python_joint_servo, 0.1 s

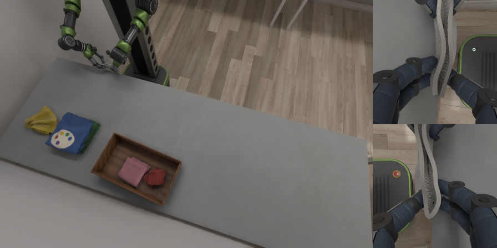R joints -13 -18 97 32 -104 -1, 292 -46 829, 17 53 -83, 98 0 21, 3, tips 0 -13 148, 12 7 148, -12 7 148. L joints -13 -18 97 31 -104 -1, 293 47 829, 18 -53 -83, -98 0 -21, 2, tips 0 13 147, 12 -5 147, -12 -8 148. Torso joints 757. Base. Camera 894 734 1835, -33 -9 -94, -28 96 1
right.servo_j([-0.228, -0.315, 1.693, 0.551, -1.810, -0.018])
right.gripper.move(0.003)
right.move_thumb(0.000, -0.013, 0.148)
right.move_index(0.012, 0.007, 0.148)
right.move_middle(-0.012, 0.007, 0.148)
left.servo_j([-0.225, -0.317, 1.697, 0.545, -1.807, -0.020])
left.gripper.move(0.002)
left.move_thumb(0.000, 0.013, 0.147)
left.move_index(0.012, -0.005, 0.147)
left.move_middle(-0.012, -0.008, 0.148)
torso.move(0.757)
base.move(0.000, 0.000, 0.000)

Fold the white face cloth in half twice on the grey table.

right.servo_j([-0.208, -0.263, 1.647, 0.546, -1.826, -0.030])
right.gripper.move(0.000)
right.move_thumb(0.000, -0.001, 0.143)
right.move_index(0.012, -0.002, 0.145)
right.move_middle(-0.012, 0.000, 0.145)
left.servo_j([-0.210, -0.266, 1.653, 0.539, -1.820, -0.028])
left.gripper.move(0.000)
left.move_thumb(0.000, 0.003, 0.143)
left.move_index(0.012, 0.001, 0.144)
left.move_middle(-0.012, -0.001, 0.144)
